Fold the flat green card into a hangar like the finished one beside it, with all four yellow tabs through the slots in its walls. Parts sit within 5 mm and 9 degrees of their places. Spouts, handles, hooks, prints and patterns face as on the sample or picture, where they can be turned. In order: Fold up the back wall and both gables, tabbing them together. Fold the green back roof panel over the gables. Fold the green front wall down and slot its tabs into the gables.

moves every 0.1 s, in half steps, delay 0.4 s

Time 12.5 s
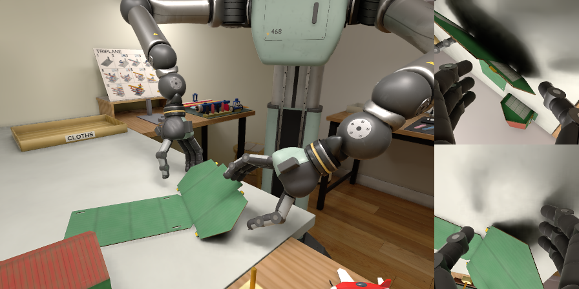C519 R478579415510595470562517576084t500448644i523551647m500550646r477550646e436467488 L518569361425563523531563428084t500552645i523449647m500450647r477450647e629497389

L502498504
L502496504
hold
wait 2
R500500487 L481504512497502499500
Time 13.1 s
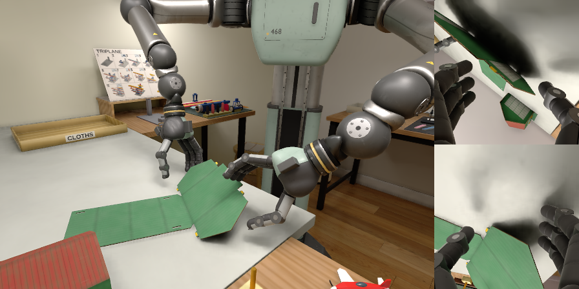C519 R478579415510595471563517576084t500448644i523551647m500550646r477550646e436467488 L518569361425563523531562428084t500552645i523449647m500450647r477450647e629497389

R499500471 L461510525495504498500
R500500473500502500500 L460514523493506499500
R501500484 L474514516488506499500
R506498495 L489510510478512500500
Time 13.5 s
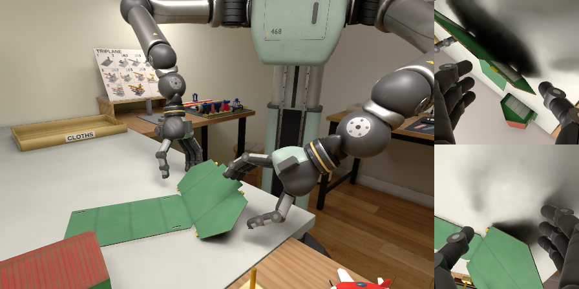C519 R477579413510595470563517576084t500448644i523551647m500550646r477550646e436468488 L515570363426563522530561427084t500552645i523449647m500450647r477450647e628498389

R510496502 L500506509467520501500e497486495
R513498503 L505504509461522502500e508484494
R513498503 L507506510456522502500
R510498502 L511512512453518504500
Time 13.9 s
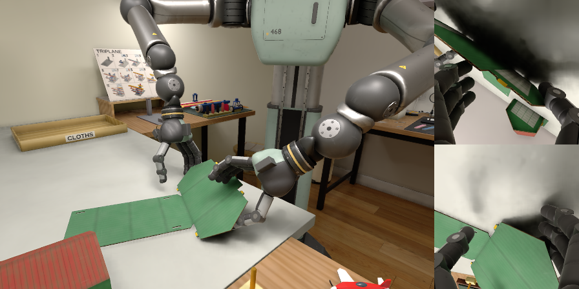C519 R477579409510595471563517576084t500448644i523551647m500550646r477550646e438468484 L509573365428566521526554420084t500552645i523449647m500450647r477450647e622498389

R507498501 L511514512454514508500
R504496500 L512518514460508505500
R502494499499504498500 L510518511462504504500
R496496500498510492500 L505518511466504504500
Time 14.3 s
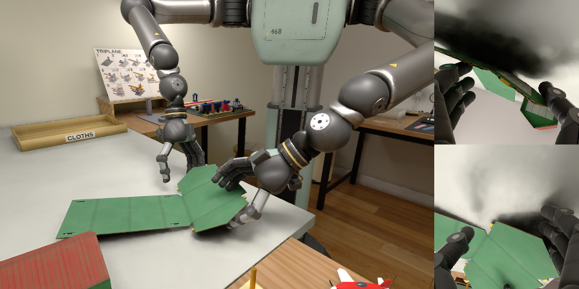C519 R479579410510595470563517576084t500448644i523551647m500550646r477551646e438468483 L510575367429569510511525404084t500552645i523449647m500450647r477450647e627496388

R489498501498512487500 L503518510471504501500
R485498497499514485500 L496512509474516498500
R482500491498514483500 L491510509478530493500i500502501
R477504487496512479500r500499501 L483512506484542490500
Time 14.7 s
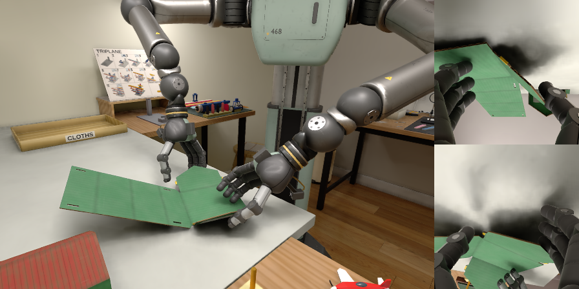C519 R480578410511595469566516573084t500448644i523551647m500550646r477551646e438468484 L512579369426567494505497400085t500552645i523449646m500450647r477450647e633499390

R474504484495512473500 L479514504486550489500
R470504482495514469500 L482516505487550493500
R472504481495514469500 L487516505492544497500i500500502
R482502487497508481500 L489518505496538500500
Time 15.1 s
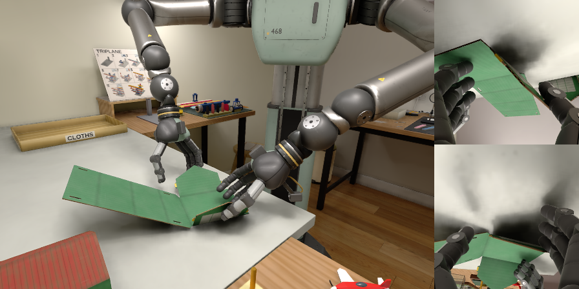C519 R475579408522591466576506565084t500448644i523551647m500550646r477552647e436471489 L508578371427569502480482404085t500552645i523450646m500450647r477450647e629497389

R495500496499502494500r500499500 L494518505496530500500
L497518504496518502500t500500499i500498502
L501518502496506502500
Rr500499499 Li500498502
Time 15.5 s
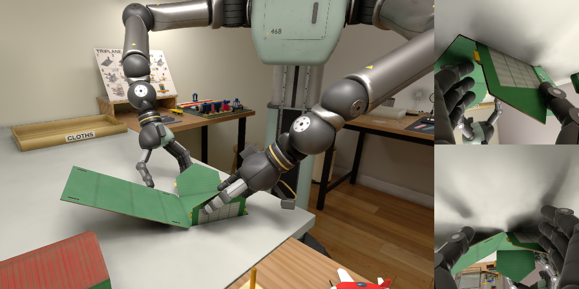C519 R470580404535585461580494559084t500448644i523551647m500550646r477551647e435474494 L505577372432570521453481414085t500552645i523451646m500450647r477450647e616491387

hold
hold
Rr500501500 Lt500499501i500497502
R502500499
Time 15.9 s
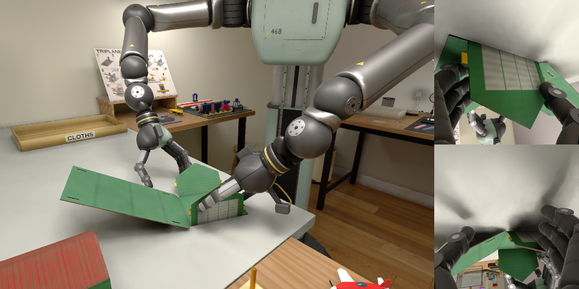C519 R471579404535585461580494559084t500448644i523551647m500550646r477549646e435474494 L504577372434571527446481418085t500553644i523451647m500450647r477450647e611490387

R504500498
Rr500501500 Li500497501
R502500499
Rr500501500 Li500496501
hold
R503500487497498495500e504500487 L504520503
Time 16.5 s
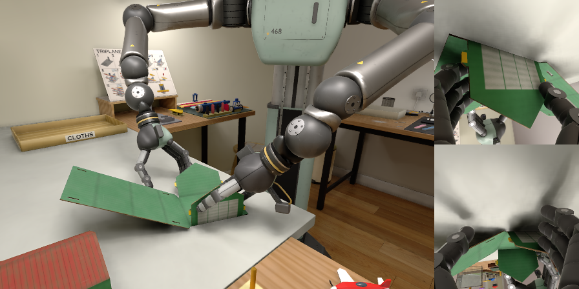C519 R471580404535585461580494559084t500448644i523551647m500550646r477550646e435475493 L504577372434571527446481418085t500552645i523450647m500450647r477450647e611490387

R502504465492490484500 L504520503496502502500i500496500
R503506453487488480500 L503520501
R505506461487492484500 L503520501497502504500
R510500477490498489500 L503520501i500496501
R520492492493504495500
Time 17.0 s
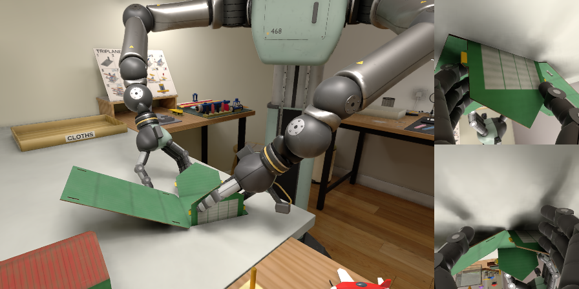C519 R471580399544580460577490563084t500448644i523551647m500550646r477551646e436476491 L504577372435571527445481418085t500552645i523450647m500450647r477450647e611489387

R530488502495506498500
R538482508498506501500
R540480508500504504500t500500501r500499501 Li500498502
R534480505499502507500
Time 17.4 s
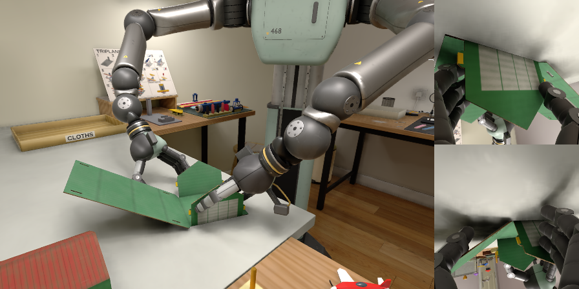C519 R474580395550574455575489565084t500448644i523551647m500550646r477551646e437480489 L504577372435570528445481419084t500552645i523448646m500450647r477450647e610489388

R529482503499500512500
R525482501499496516500r500499500
R518486500500494513500
R511492499t500501500
